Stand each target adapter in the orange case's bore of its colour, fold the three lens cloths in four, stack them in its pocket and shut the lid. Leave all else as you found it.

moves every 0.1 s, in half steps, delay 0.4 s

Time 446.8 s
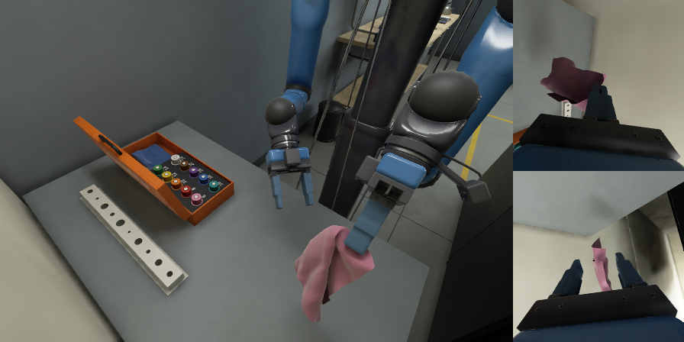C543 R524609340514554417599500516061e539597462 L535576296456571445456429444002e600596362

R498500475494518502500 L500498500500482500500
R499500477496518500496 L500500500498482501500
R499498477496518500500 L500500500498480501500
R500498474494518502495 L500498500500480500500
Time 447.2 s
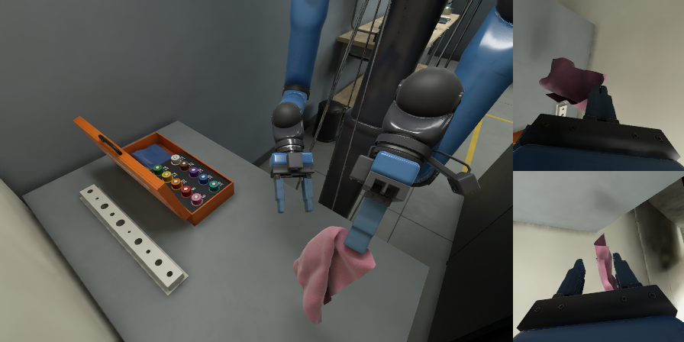C543 R524609335504551414600501505048e537598461 L535576297463571440463429440002e598596363

R498498475494518502500 L500498500500482500500
R499500477496518500496 L500500500500482500500
R499500477494518499500 L500500500500480500500
R499500477494518499496 L500500500498480501500
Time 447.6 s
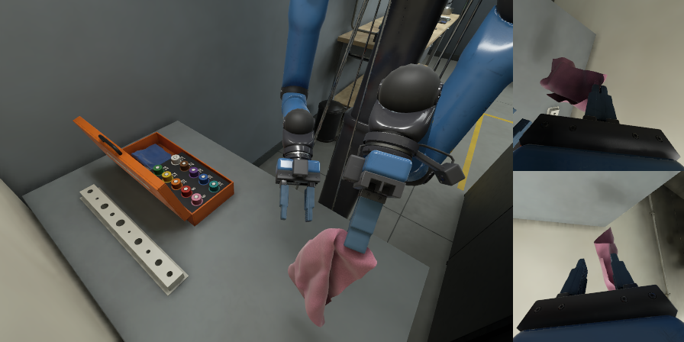C543 R524608329491547412600501491039e535598458 L535576296472570434472429436002e595595363

R499498477496518500500 L501500502498482501500
R500498481496516500500 L501498502500484500500
R499500484496512500500 L500498500500488500500
R500500488498510501497 L500500500500490500500
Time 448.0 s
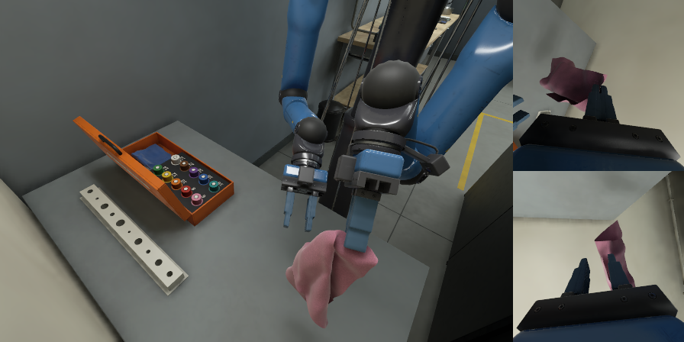C543 R523609324479544413597500477031e533599454 L535576296482570431482428433002e592594364

R500498493498506501500 L501500502500494500500
R500498496497504499500 L501500502500496500500
hold
L500498500
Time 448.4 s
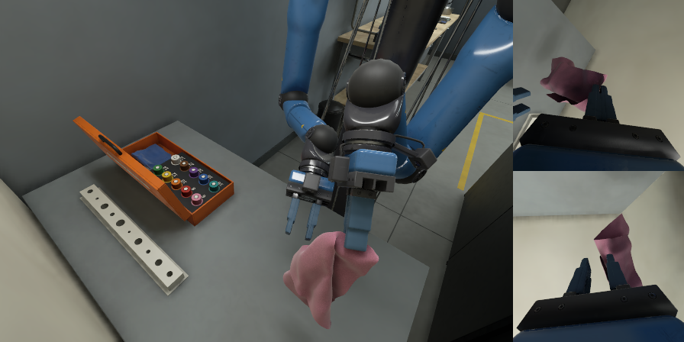C543 R523608320469541414594500466028e533599449 L535576296489570429489428431002e590594363

hold
hold
hold
R501500497
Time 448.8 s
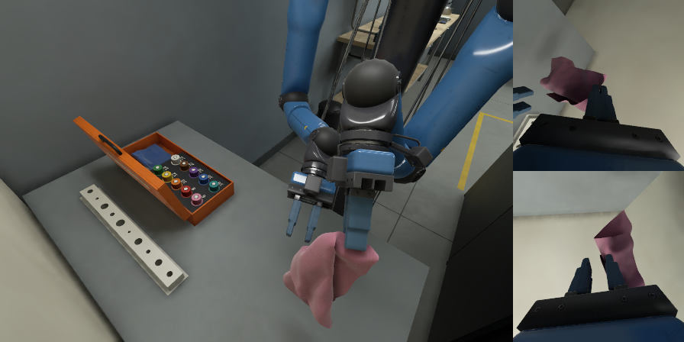C543 R523608320468540414594499465028e533599448 L535576297490570429490428431002e589593363

R498498494500500500496
R495494489
R492492484500500500492
R490492480
R488492477500500500492
R490496476
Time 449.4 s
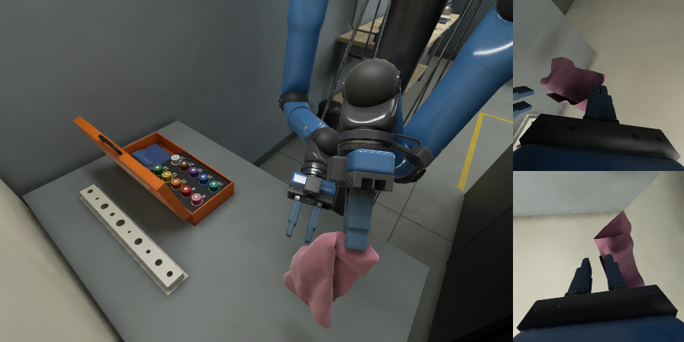C543 R522608318468540414594500465028e534599447 L535576297490570429490428431002e589593363

R490498476
R491504478
R492508476
R493508478
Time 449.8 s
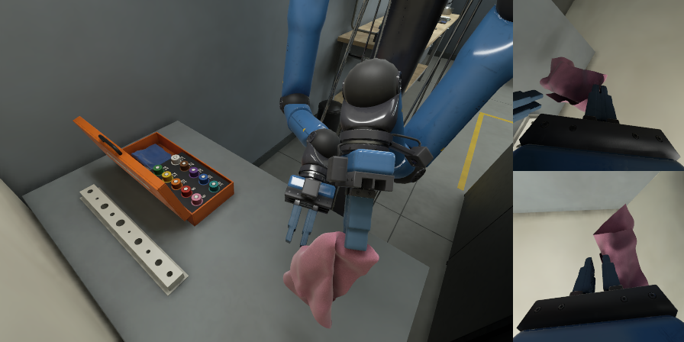C543 R520606314468540414594500465018e534599442 L535576297490570429490428431002e589593363

R494506483
R495506489
R498504494
hold
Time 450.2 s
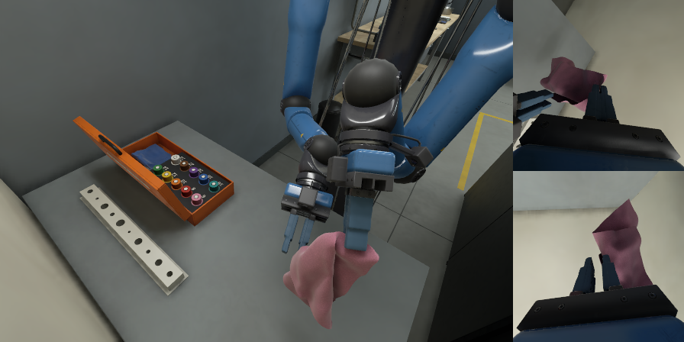C543 R518608309468540414594500465018e534598437 L535576297490570429490428431002e589593363

R500500500500500500482
R502498499
R503498498
R504500500
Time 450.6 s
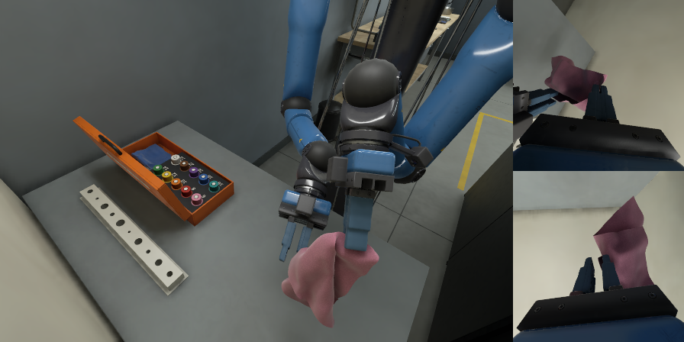C543 R517609306468541414594500465018e534598435 L535576296490570429490428431002e589593363

hold
hold
hold
hold
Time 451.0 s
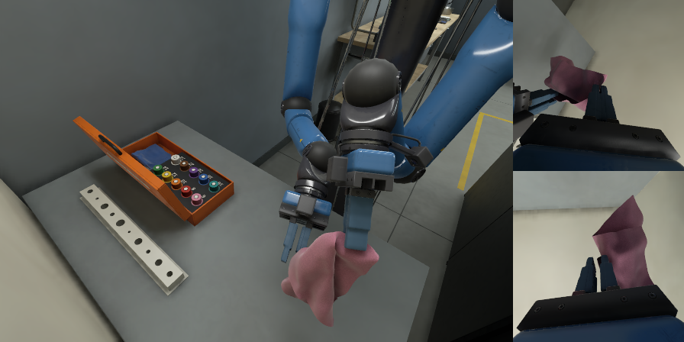C543 R518609306468541414594500465002e534598435 L535576297490570429490428431002e589593363

hold
hold
hold
hold
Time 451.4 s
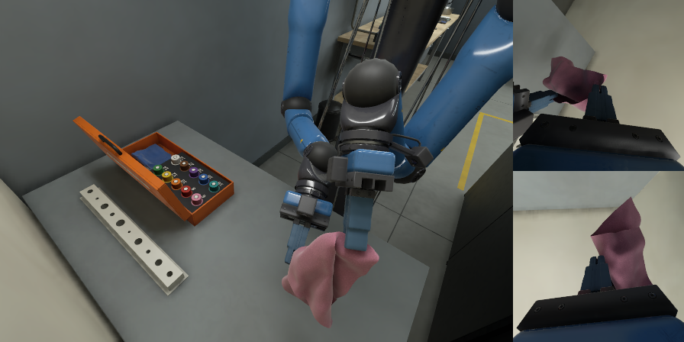C543 R518609306468541414594500465002e534598435 L535576297490570429490428431002e589593363

hold
hold
hold
R498498501504498502500 L500502500
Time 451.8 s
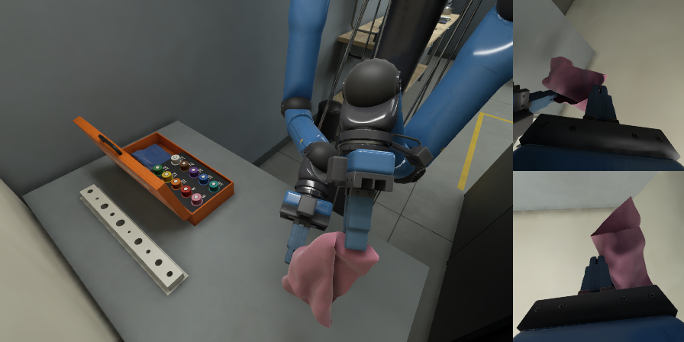C543 R518609306468541414594500465002e534598435 L535576296490570429490428431002e589593363

R499498503505496504500 L502504499500502500500
R499498506509492506500 L504508500502506499500
R497496511514488510500 L506510498504508500500
R497494514517486513500 L508512497506510498500
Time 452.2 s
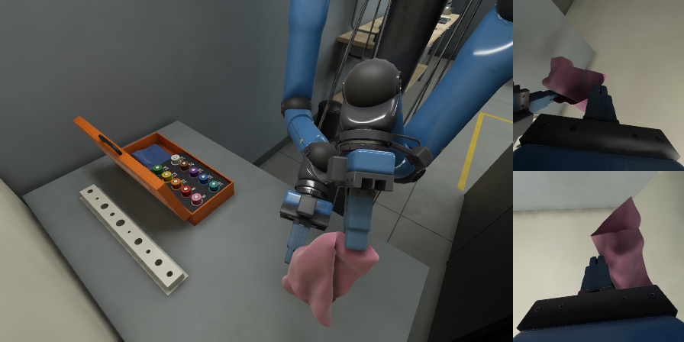C543 R518609306468541414594500465002e534598435 L535576297490570429490428431002e590593363

R495496515521484515500 L509516499506512498500
R495494515521482515500 L509518499506512498500
R495494515521484515500 L508516497506512498500
R493494516521484515500 L508516497506512498500
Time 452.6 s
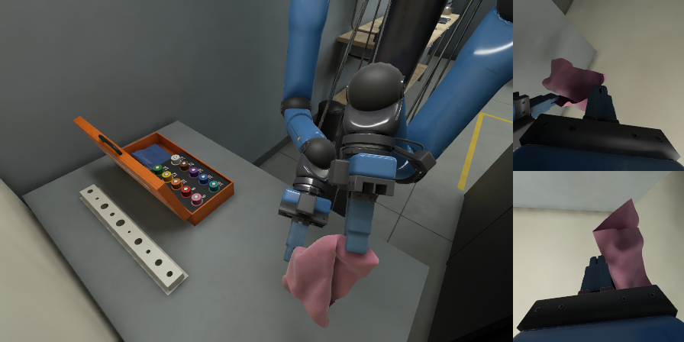C543 R518608308472546416596508473002e534598435 L536578296487571431486430430002e592594363

R493494516521484515500 L510516496506512498500
R493496516521484515500 L510516496506512498500
R495494515521484515500 L509516499506512498500
R495494515521484515500 L509516499506512498500
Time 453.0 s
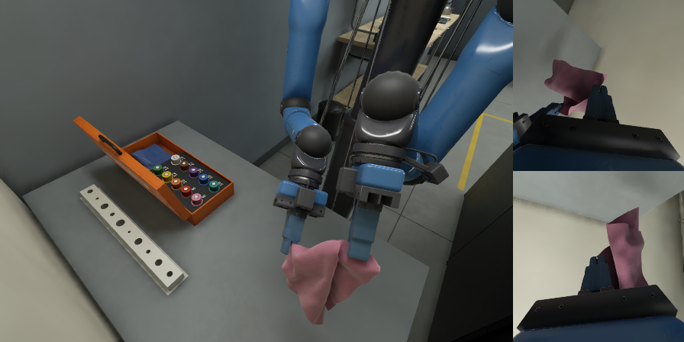C543 R516607311476556421597523487002e533598433 L538582296482575436479433429002e596595364

R495494515521482515500 L510518496506510498500
R496494512521482515500 L508518497506510498500
R496494509521484515500 L509518499505512497500
R498494508521484515500 L511518498507512496500
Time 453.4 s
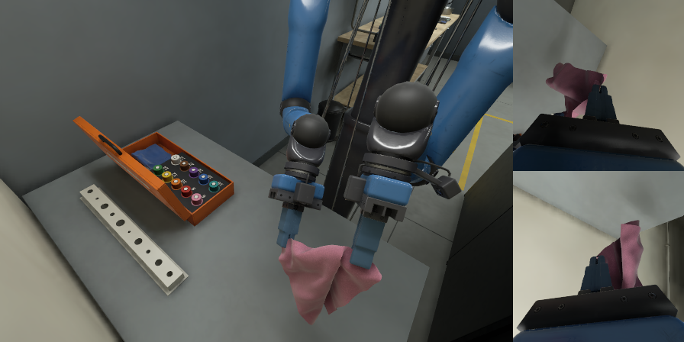C543 R515606315479567429593536507002e533598430 L540586295477578442470437428002e599596364

R499494506521484515500 L510518496507510496500
R499494506521484515500 L508518497507510496500
R499494506521484515500 L509518499507512496500
R499494506521484515500 L511518498507512496500
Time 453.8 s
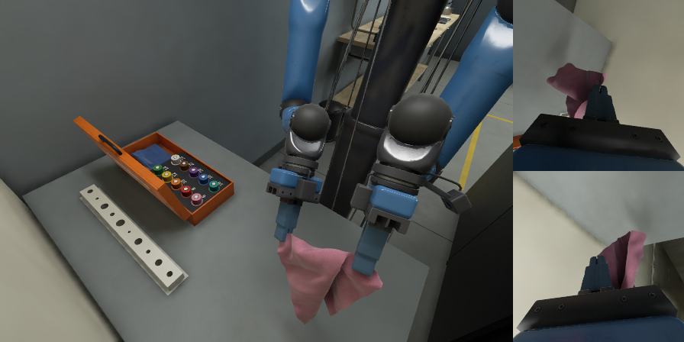C543 R514605317480575437587543523002e532596425 L542590294474581447464441428002e602597364

R500494507521484515500 L509518499507510496500
R500492507521482515500 L509518499507510496500
R499492506521482515500 L508518497505512497500
R498494504520484513500 L510516496505510497500
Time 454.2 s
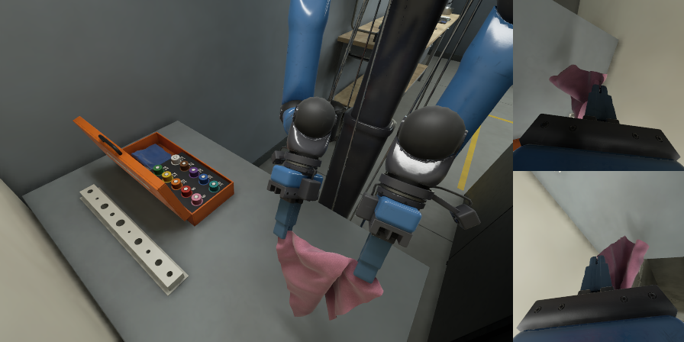C543 R514604318478582447578547541002e532595418 L544594294472584454456446429002e603597364

R499496506517486513500 L508514497505508497500
R500494504514490510500 L506512498505508497500
R499494503513492509500 L504510500503506498500
R499496503509494506500 L503506501502504499500
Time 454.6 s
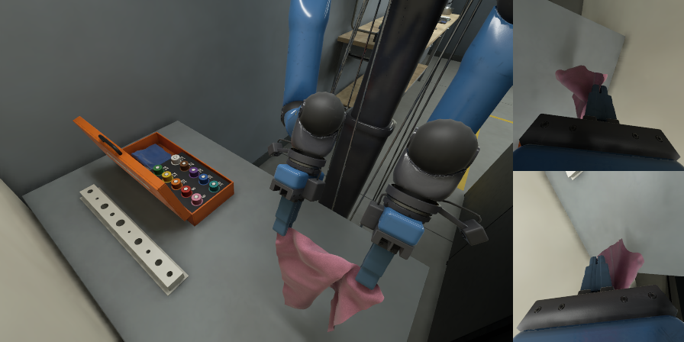C543 R514602320475587457566547558002e532592412 L546598293471587460448450430002e604597363

R499498503504496502500 L503504501502502499500
R498500501501498502500
R500500500
L500498500
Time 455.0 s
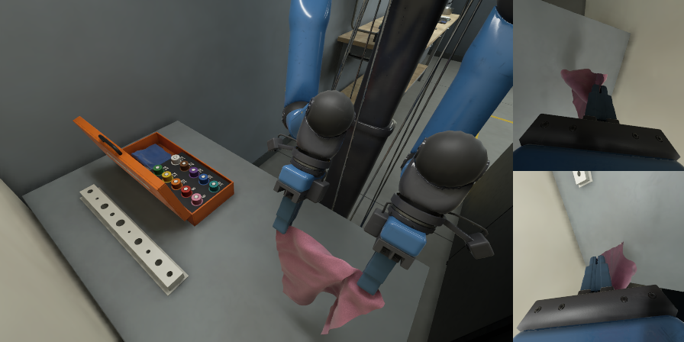C543 R513601320471589465558545568002e533591409 L547601293471589464444454431002e605597363

hold
hold
hold
hold
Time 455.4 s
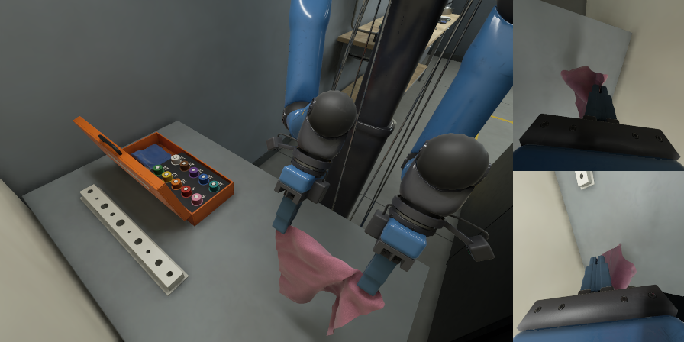C543 R513601321471589465557545569002e533591409 L547601293471589465443454431002e605597363

hold
hold
hold
hold
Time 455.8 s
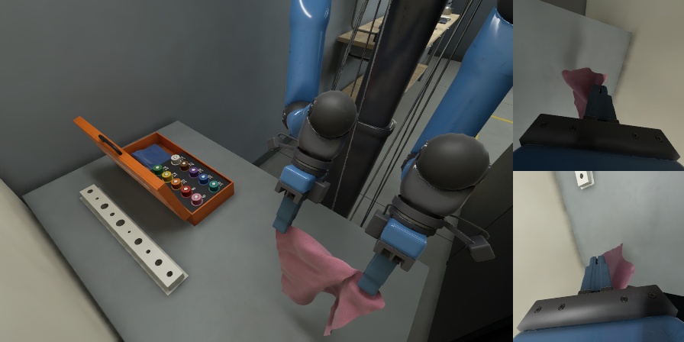C543 R514601321471589465557545569002e533591409 L547601293471589465443454431002e605597363

R498498501 L502500499
R497498502 L503500498
R496500505 L505500497
R494500506 L507500496
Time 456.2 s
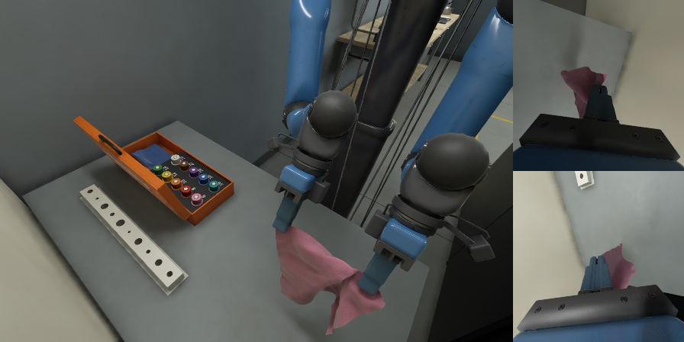C543 R513601321471589465557545569002e533591409 L547601293471589465443454431002e605597363

R493500507 L507498496
R493500507 L507498493
R493500507 L509500492
R491500508 L509500492
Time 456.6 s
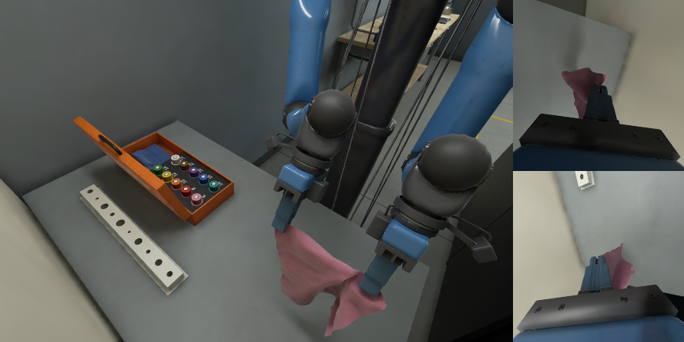C543 R513601321471589465557545569002e532591409 L548601292471589465443454431002e605597363

R502500499 L498500501
hold
R500498500
hold
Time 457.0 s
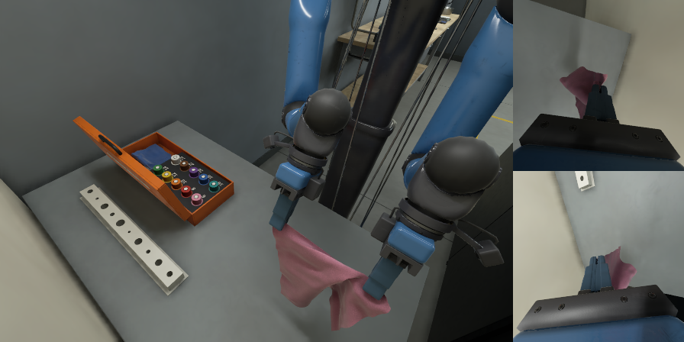C543 R512601322471589465556545569002e532592410 L549601291470589465443454432002e605597362

hold
hold
hold
hold
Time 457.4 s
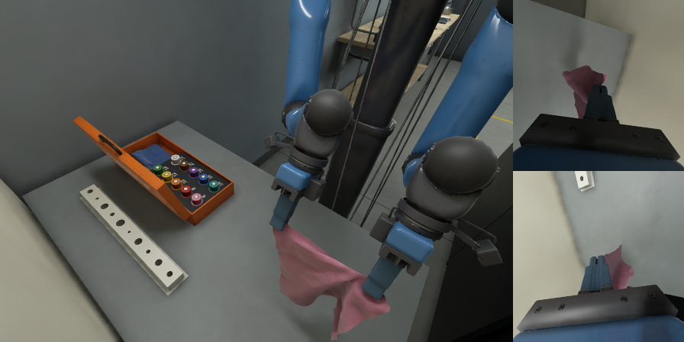C543 R512601322471589465557545569002e532591410 L549601291471589465443454431002e605597362

hold
hold
hold
hold
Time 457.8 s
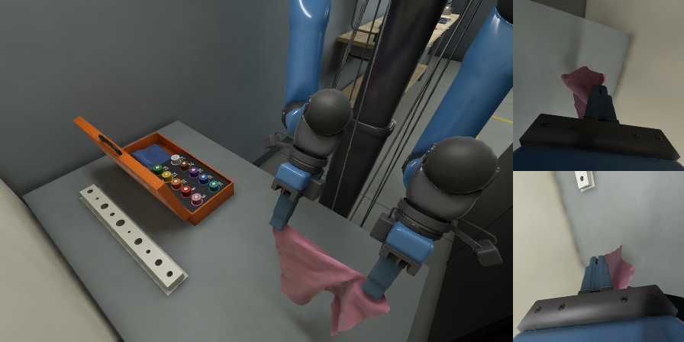C543 R512601322471589465557545569002e532591410 L549601291471589465443454431002e605597362

hold
hold
hold
hold
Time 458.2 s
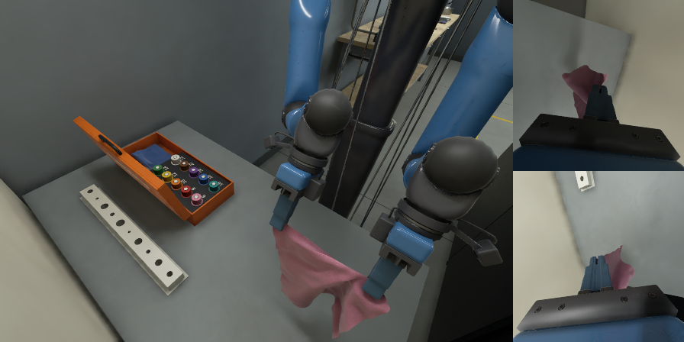C543 R512601322471589465557545569002e532591410 L549601291471589465443454431002e605597362

hold
hold
hold
hold
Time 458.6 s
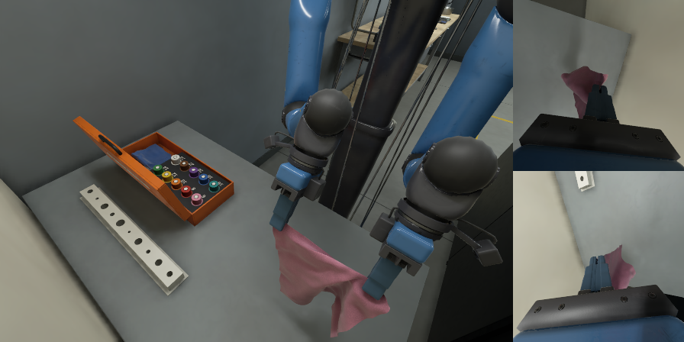C543 R512601322471589465557545569002e532591410 L549601291471589465443454431002e605597362

hold
hold
hold
hold
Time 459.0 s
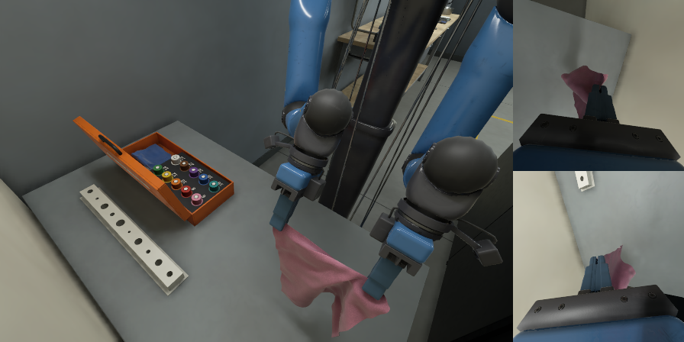C543 R512601322471589465557545569002e532591410 L549601291471589465443454431002e605597362

hold
hold
hold
hold
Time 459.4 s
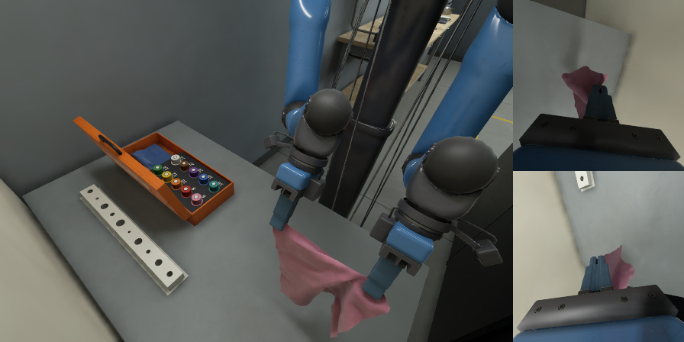C543 R512601322471589465557545569002e532591410 L549601291471589465443454431002e605597362

hold
L501498502500500500531
hold
L502500499
hold
L500500500
hold
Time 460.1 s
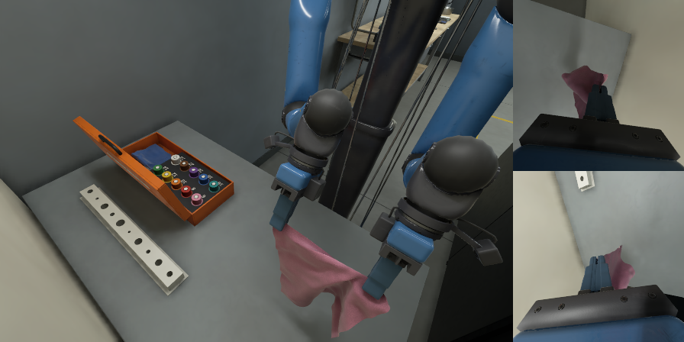C543 R512601322471589465557545569002e532591410 L549601292471589465443454431002e605597362

hold
hold
hold
hold
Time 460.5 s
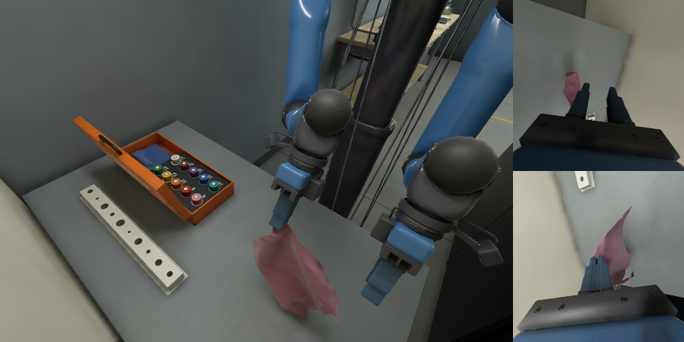C543 R512601322471589465557545569002e532591410 L549601291471589465443454431033e605597362

R500498500 L503500501
R500496500 L507502500502502503500
R498492501498500501500 L513506499506504506504
R498488501497500502500 L522510501510508508500
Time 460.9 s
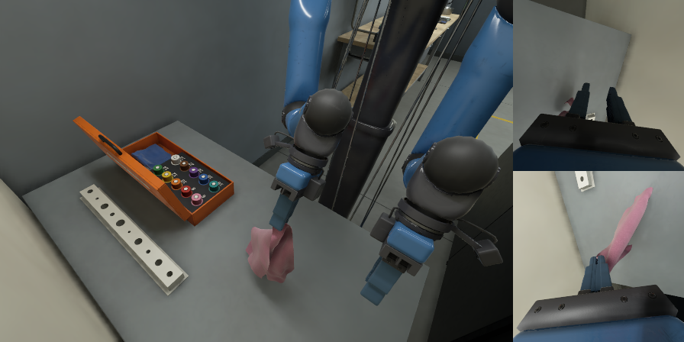C543 R512601322471589465557545569002e532591410 L549601291471589465443454431033e605597362

R498484501495500503500 L531514500513510513508
R497480499493500504500 L537518498515510516500
R497480499494500506500 L533518500517508515500
R497480499494500506500 L525518503518504514500
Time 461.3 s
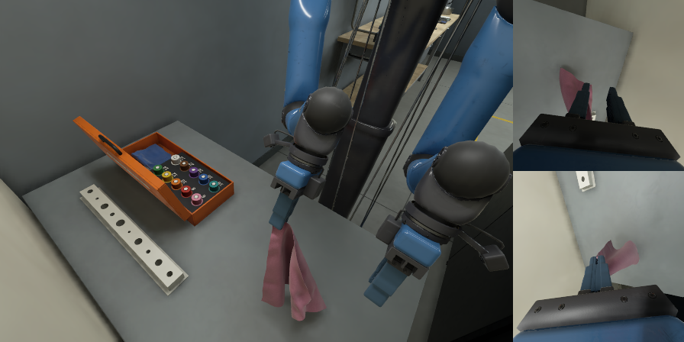C543 R512600322470588464556547568002e532591410 L552603291466589470443455431035e607597363

R496480500494500506500 L517522504521498515505
R496480500495500503500 L506524506522494512500
R497478502495500503500 L501524509522492512500
R497478502494500506500 L500524507522490512500
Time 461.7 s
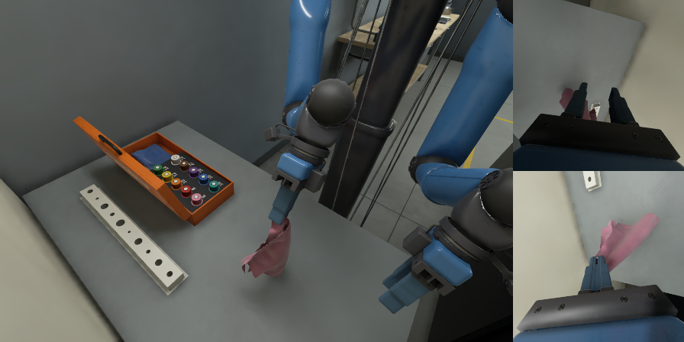C543 R511595322467586460554552566002e532592410 L559607291454587483444457429041e611598364

R497480502494500506500 L500524507522490512504
R497480499493500504500 L500522507522492512500
R497478499493500504500 L501522509521492511500
R496478500494500506500 L500524507521490511500
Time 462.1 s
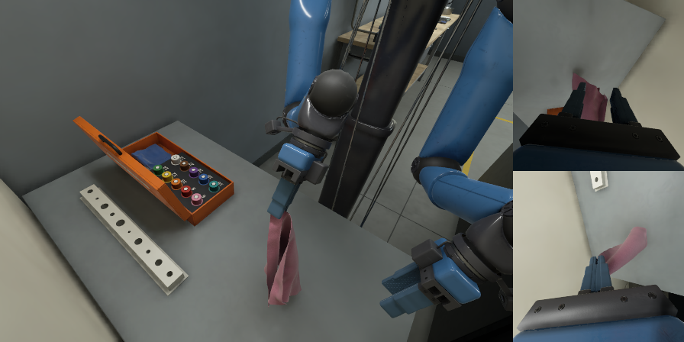C543 R510591322464583457553556564002e533592410 L559612293446584495453465419046e613598364

R496480500494500506500 L498524508522490512504
R496480500493500504500 L498522508522490512500
R496478500493500504500 L498522508522492512500
R497478502494500506500 L498522508522492512500
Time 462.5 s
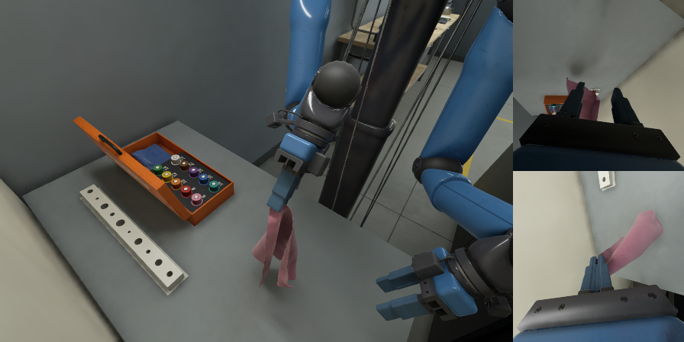C543 R509586322461579453550561561002e533592410 L559618294439579505461475411050e614598364

R498480501496500505500 L492522510521494515504
R497480499495500503500 L485524514518498517500
R497482499495500503500 L482526516516498518500
R497486502496500505500 L480524517514500519500
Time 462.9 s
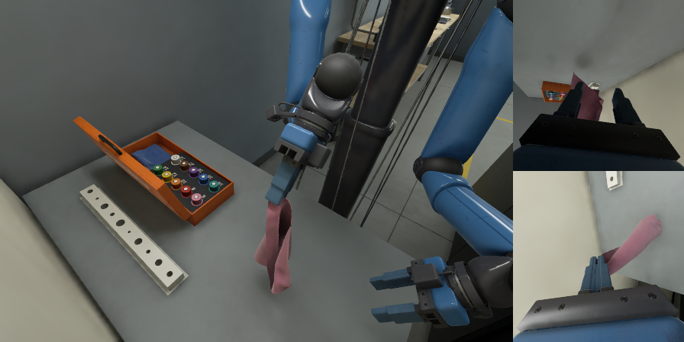C543 R508582322458575449548566558002e533592411 L559623296431571513469488406054e615598365

R498488501496500505500 L482520516511500517503
R498490501497500502500 L487514513509500514500
R498490501 L490512511508500509500
R500494500498500501500 L493508507504502507500
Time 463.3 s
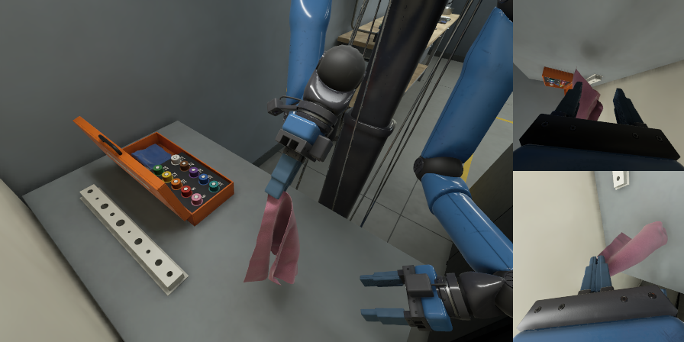C543 R508578322456572447546569556002e534592410 L555628299422558521471497404058e615598365

R500498500 L495504503502502503500
L498500501501500502500
hold
hold
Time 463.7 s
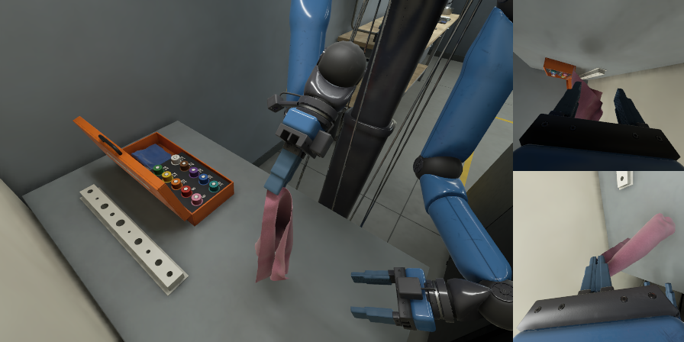C543 R507576322455571446545571555002e534592410 L552631302417551525471499404061e615598366

hold
hold
hold
hold
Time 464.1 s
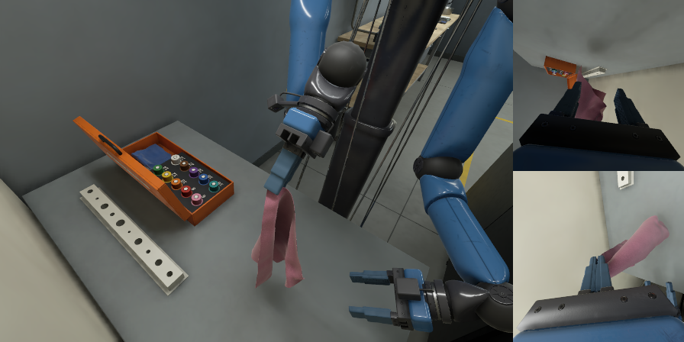C543 R507576322455571446545571554002e534592410 L552631302417550525471500404061e615598366

hold
hold
hold
hold
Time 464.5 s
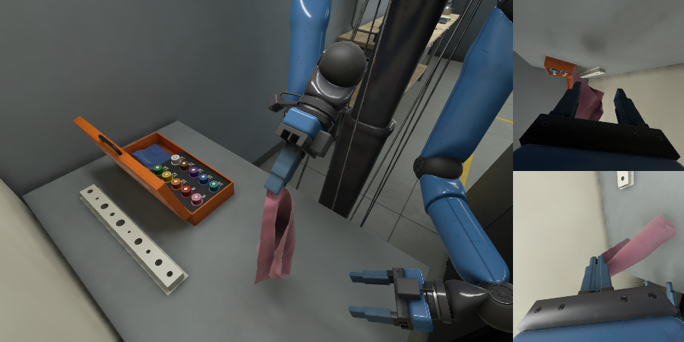C543 R507576322455571446545571555002e534592410 L552631302417550525471500404061e615598366

hold
hold
hold
hold
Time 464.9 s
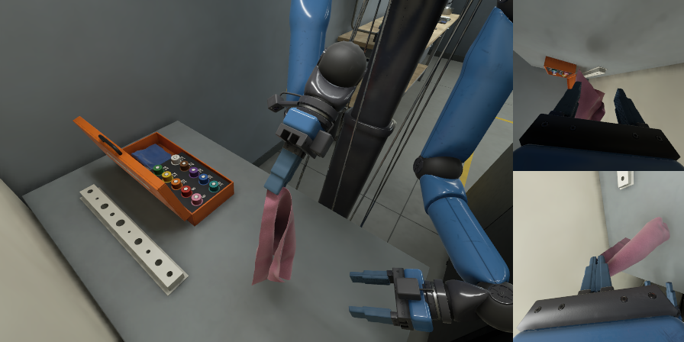C543 R507576322455571446545571555002e534592410 L552631302417550525471500404061e615598366

hold
hold
hold
hold
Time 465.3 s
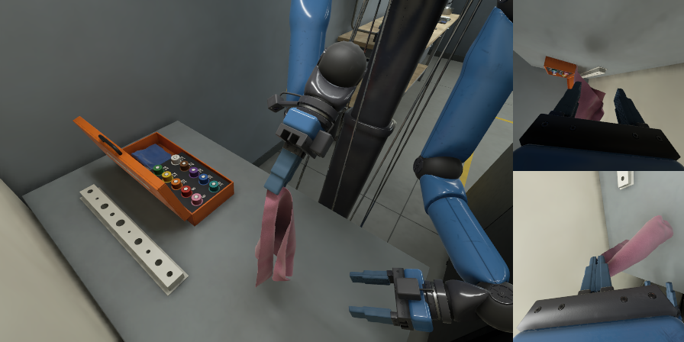C543 R507576322455571446545571555002e534592410 L552631302417550525471500404061e615598366

hold
hold
hold
hold
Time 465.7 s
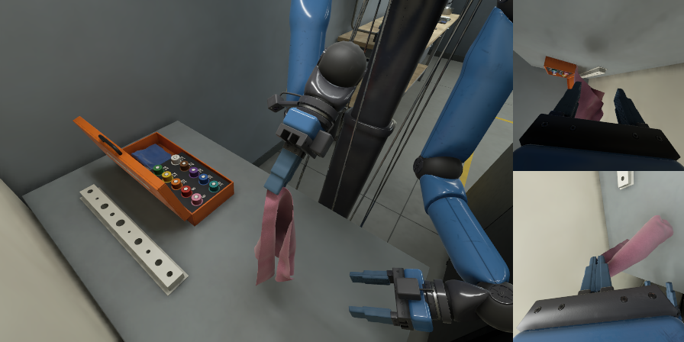C543 R507576322455571446545571555002e534592410 L552631302417550525471500404061e615598366

hold
hold
hold
hold
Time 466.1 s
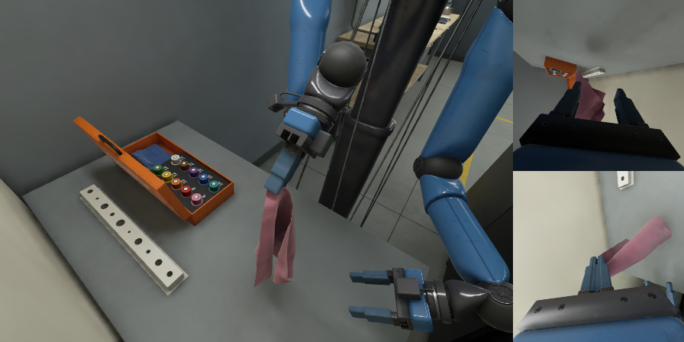C543 R507576322455571446545571555002e534592410 L552631302417550525471500404061e615598366

hold
hold
hold
hold
